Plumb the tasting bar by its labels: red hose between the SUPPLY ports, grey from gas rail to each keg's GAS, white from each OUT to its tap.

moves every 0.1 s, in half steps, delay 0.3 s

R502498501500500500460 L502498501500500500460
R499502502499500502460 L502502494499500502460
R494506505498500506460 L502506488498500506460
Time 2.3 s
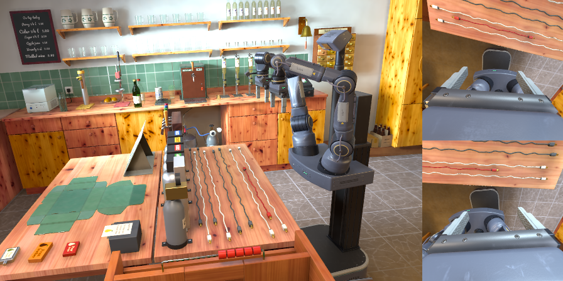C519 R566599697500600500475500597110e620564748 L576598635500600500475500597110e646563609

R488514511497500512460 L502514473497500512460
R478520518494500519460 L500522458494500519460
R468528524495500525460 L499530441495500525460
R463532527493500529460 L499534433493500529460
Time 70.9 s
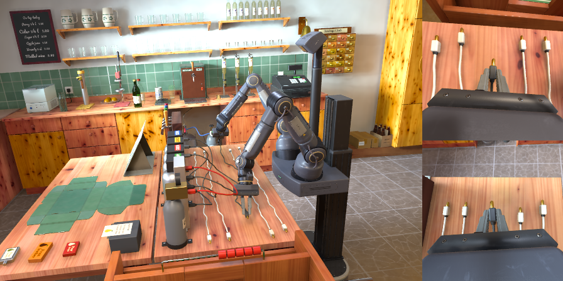C519 R499683771483582555596503526015e561578744 L527694556494582443400492499015e569579589

R484416422496478505500 L471470529503526518500
R482428413496476505500 L471472527503526518500
R478436404496476505500 L470474522504526516500
R479444396496474507500 L470480518506524516500
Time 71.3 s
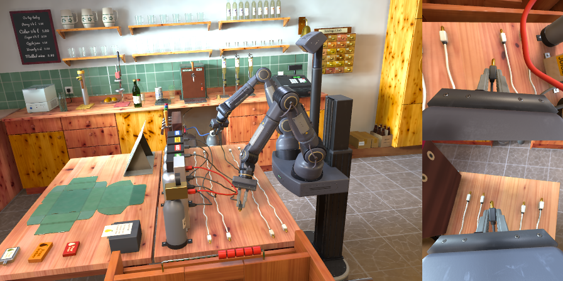C519 R496663756471582550591507540015e574570742 L521689562474581448403480516015e576574590

R478448393496474507500 L471486514508524515500
R480452392496474507500 L472490510511524514500
R482460390494472505500e490502493 L471492506511524514500
R486472385494472505500 L470494504513526512500
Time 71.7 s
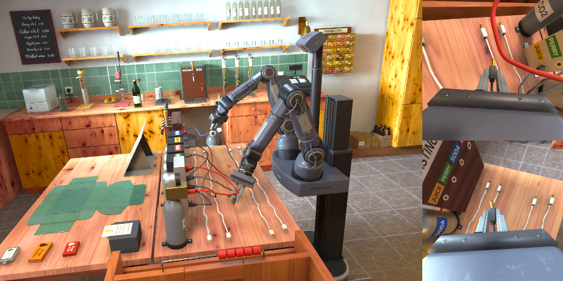C519 R492651736459581541582512556015e579568740 L514684566456579457411468533015e582572589

R491484385493472504500 L471496506513526512500e517516449
R495492382493474504500 L472496504513524512500e521522437
R498496380493474504500 L472494504513524512500e524526432
R496498380493474504500 L472494504513526512500
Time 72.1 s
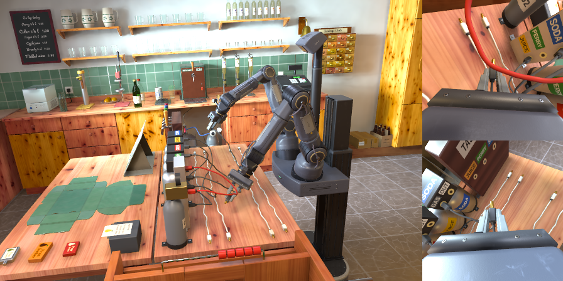C519 R488643712449581530569517570015e578568738 L507683568443577473421458545015e585572584

R498500380491472503500 L472494504512524514500
R499500379491472503500 L474494505512524514500
R499498377493472504500 L473492507513524512500
R500498381493472504500 L473492507513524512500
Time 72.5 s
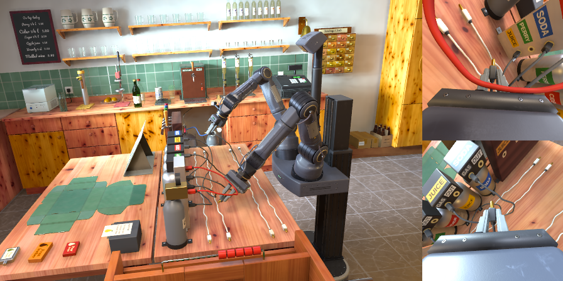C519 R486643687443581515554523581015e572569732 L501682568433574491434447553015e590577571

R500498381493472504500 L474492505513524512500
R500498381493474504500e459520456 L474492505512526514500e516556446
R500500381493474504500 L474492505512526514500e506552458
R498500380491472503500 L473492507512524514500
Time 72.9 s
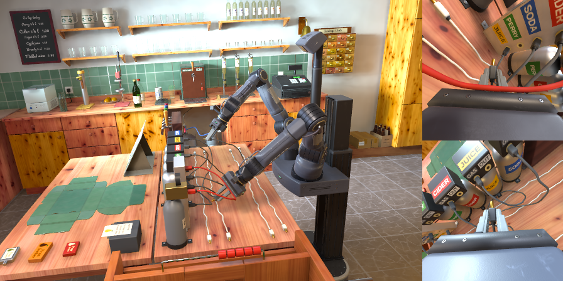C519 R486643660440580498535529589015e564571724 L495681570427567510449436558015e595587556

R498498380491472503500 L475492507513524512500
R496502388493474504500 L475492507513524512500e480534484
R487508398493476504500 L473492507513524512500e469528491
R473518409493478502500 L468492509514524510500e459530496
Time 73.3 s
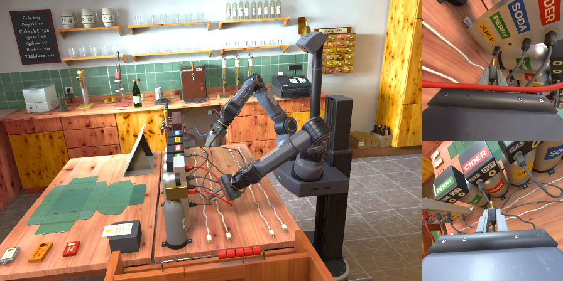C519 R485643634440578482517534593015e556575714 L489680570424558530467427559015e597598547

R459526419494478500500 L466496511514526508500e450532500
R455530432494482500500 L464498510513524506500e444530506
R456528443494484500500 L464498510512520503500e443528510
R465522456496488501500 L472498508510516503500e453524511
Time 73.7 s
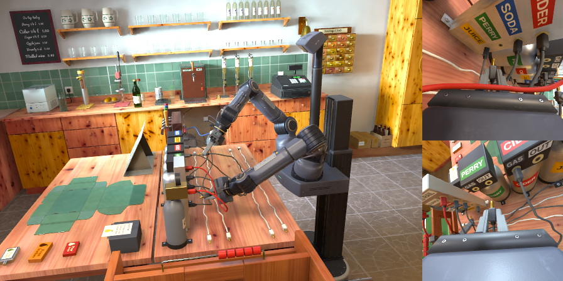C519 R481646613443576469500538592015e548583702 L483679571427548548483419556015e591605544

R476514474496492501500 L483496508508512502500e464518510
R489506488 L493496504
L497496503
R502498501
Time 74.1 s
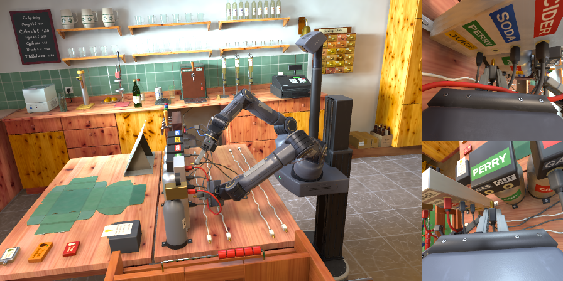C519 R472652601447575461491541591015e540594694 L476679573434542562493414550015e581611546

hold
hold
hold
hold
